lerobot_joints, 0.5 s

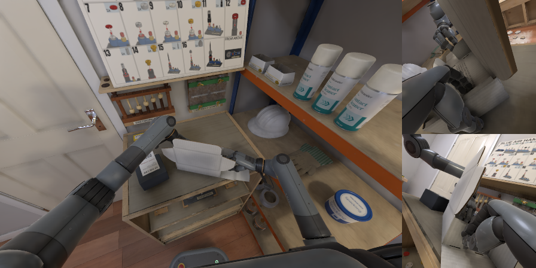R joints -11 22 4 107 97 -66 -67, 460 -166 55, 20 65 -73, 47 59 66, 0, tips 16 39 123, 24 49 124, 6 49 124, -13 42 61. L joints 43 18 -37 69 76 -82 -73, 557 16 26, -2 -3 -100, 32 95 -3, 64, tips 17 -6 124, 27 -87 125, 6 -86 124, -13 -40 67. Torso joints 779. Base. Head -7 47. Camera 125 -9 654, 68 -8 -73, -12 -99 0
{"right_j1.pos": -11.0, "right_j2.pos": 21.6, "right_j3.pos": 3.8, "right_j4.pos": 106.5, "right_j5.pos": 97.4, "right_j6.pos": -65.6, "right_j7.pos": -66.9, "right_grip.pos": 0, "right_thumb_x.pos": 15.6, "right_thumb_y.pos": 38.9, "right_thumb_z.pos": 122.8, "right_index_x.pos": 23.6, "right_index_y.pos": 49.0, "right_index_z.pos": 124.3, "right_middle_x.pos": 5.6, "right_middle_y.pos": 49.0, "right_middle_z.pos": 123.9, "right_ring_x.pos": -13.3, "right_ring_y.pos": 41.5, "right_ring_z.pos": 61.0, "left_j1.pos": 42.5, "left_j2.pos": 17.9, "left_j3.pos": -36.7, "left_j4.pos": 68.9, "left_j5.pos": 76.4, "left_j6.pos": -82.2, "left_j7.pos": -73.3, "left_grip.pos": 67, "left_thumb_x.pos": 16.7, "left_thumb_y.pos": -6.2, "left_thumb_z.pos": 123.5, "left_index_x.pos": 27.2, "left_index_y.pos": -87.1, "left_index_z.pos": 124.7, "left_middle_x.pos": 5.6, "left_middle_y.pos": -86.2, "left_middle_z.pos": 124.2, "left_ring_x.pos": -13.1, "left_ring_y.pos": -40.2, "left_ring_z.pos": 67.0, "t1.pos": 778.6, "forward.pos": 0.0, "left.pos": 0.0, "turn_left.pos": 0.0, "pan.pos": -6.9, "tilt.pos": 46.9}

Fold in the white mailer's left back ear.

{"right_j1.pos": -5.7, "right_j2.pos": 21.8, "right_j3.pos": -3.9, "right_j4.pos": 105.5, "right_j5.pos": 91.7, "right_j6.pos": -65.0, "right_j7.pos": -56.9, "right_grip.pos": 0, "right_thumb_x.pos": 16.1, "right_thumb_y.pos": 41.6, "right_thumb_z.pos": 122.2, "right_index_x.pos": 23.6, "right_index_y.pos": 50.0, "right_index_z.pos": 124.3, "right_middle_x.pos": 5.6, "right_middle_y.pos": 48.7, "right_middle_z.pos": 123.6, "right_ring_x.pos": -13.4, "right_ring_y.pos": 41.7, "right_ring_z.pos": 60.6, "left_j1.pos": 43.3, "left_j2.pos": 17.0, "left_j3.pos": -38.0, "left_j4.pos": 66.4, "left_j5.pos": 75.3, "left_j6.pos": -81.8, "left_j7.pos": -73.3, "left_grip.pos": 70, "left_thumb_x.pos": 16.8, "left_thumb_y.pos": -6.3, "left_thumb_z.pos": 123.5, "left_index_x.pos": 27.3, "left_index_y.pos": -86.9, "left_index_z.pos": 124.7, "left_middle_x.pos": 5.6, "left_middle_y.pos": -94.3, "left_middle_z.pos": 127.2, "left_ring_x.pos": -12.9, "left_ring_y.pos": -40.3, "left_ring_z.pos": 67.7, "t1.pos": 777.8, "forward.pos": 0.1, "left.pos": 0.0, "turn_left.pos": 0.0, "pan.pos": -6.9, "tilt.pos": 46.9}
